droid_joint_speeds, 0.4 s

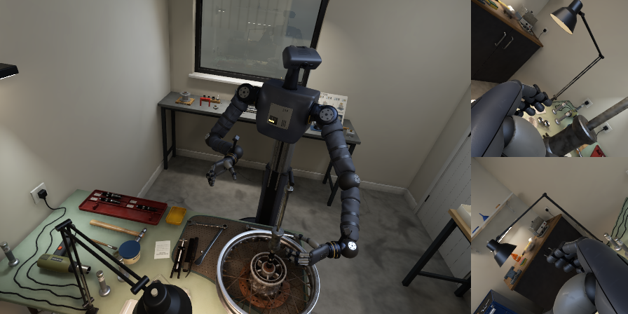R joints 26 23 -49 113 -32 -55 149, 597 -30 480, 71 70 -9, 70 -71 -2, 78, tips 15 0 124, 21 93 126, 4 93 125, -12 94 122, -28 95 107. L joints 38 40 -36 38 149 -67 -24, 619 321 341, 0 -99 -10, -100 0 0, 75, tips 15 -2 125, 21 -92 126, 4 -91 125, -13 -92 121, -28 -93 108. Torso joints 923. Base. Camera 1362 394 1157, -75 -38 -54, -50 86 11

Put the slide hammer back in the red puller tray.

[0.00, 0.00, 0.00, 0.00, 0.00, 0.00, 0.00, 0.19, 0.000, 0.000, 0.000, 0.000, 0.000, 0.000, 0.000, 0.000, 0.000, 0.000, 0.000, 0.000, 0.000, 0.000, 0.000, -0.28, -0.15, 0.43, 0.45, -0.45, 0.27, 0.22, 0.22, 0.000, 0.000, 0.000, 0.000, 0.000, 0.000, 0.000, 0.000, 0.000, 0.000, 0.000, 0.000, 0.000, 0.000, 0.000, 0.000, 0.000, 0.000, 0.000]
